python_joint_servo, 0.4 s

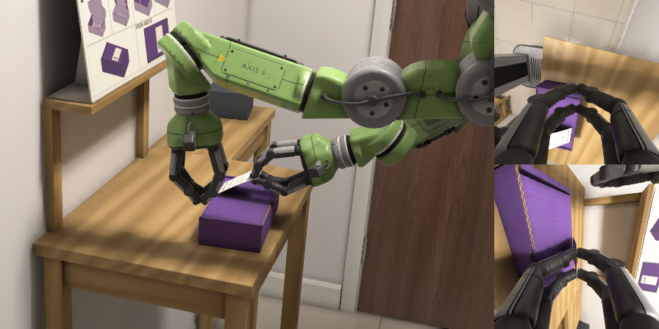R joints -60 -42 54 76 -45 -73 100, 446 29 921, 92 -1 -39, 39 -1 92, 0, tips 18 -5 145, 18 6 146, -18 5 145, -18 -5 145. L joints -1 0 69 34 59 -143 -116, 523 177 934, -13 -4 -99, 99 10 -14, 0, tips 19 7 146, 18 -6 146, -18 -7 145, -18 6 145. Torso joints 761. Base. Camera 246 1451 1498, 15 -92 -36, -98 -18 6
right.servo_j([-1.040, -0.729, 0.950, 1.320, -0.777, -1.272, 1.737])
right.gripper.move(0.000)
right.move_thumb(0.018, -0.005, 0.145)
right.move_index(0.018, 0.006, 0.146)
right.move_middle(-0.018, 0.005, 0.145)
right.move_ring(-0.018, -0.005, 0.145)
left.servo_j([-0.023, -0.001, 1.197, 0.601, 1.027, -2.494, -2.021])
left.gripper.move(0.000)
left.move_thumb(0.019, 0.007, 0.146)
left.move_index(0.018, -0.006, 0.146)
left.move_middle(-0.018, -0.007, 0.145)
left.move_ring(-0.018, 0.006, 0.145)
torso.move(0.761)
base.move(0.000, 0.000, 0.000)

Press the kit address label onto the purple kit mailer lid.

right.servo_j([-1.029, -0.723, 0.951, 1.308, -0.741, -1.264, 1.720])
right.move_thumb(0.018, 0.015, 0.134)
right.move_index(0.018, -0.022, 0.128)
right.move_middle(-0.018, -0.023, 0.127)
right.move_ring(-0.018, 0.023, 0.128)
left.servo_j([-0.214, 0.207, 1.098, 0.368, 1.061, -2.520, -1.903])
left.move_thumb(0.019, 0.004, 0.145)
left.move_index(0.018, -0.002, 0.144)
left.move_middle(-0.018, -0.004, 0.144)
left.move_ring(-0.018, 0.003, 0.144)
